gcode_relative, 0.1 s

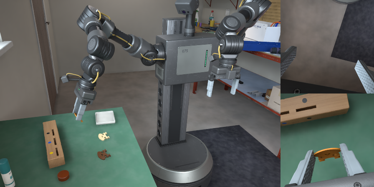R 407 -702 75, 6 -37 -93, -98 -21 2, 47. L 486 -88 142, 0 -1 -100, 1 100 -1, 110. Camera 1206 -671 518, -87 26 -41, 27 96 2

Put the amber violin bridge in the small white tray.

T1 G91 G1 X-5.0 Y10.2 Z-1.6 A4.1 B0.8 C0.2 S41.0
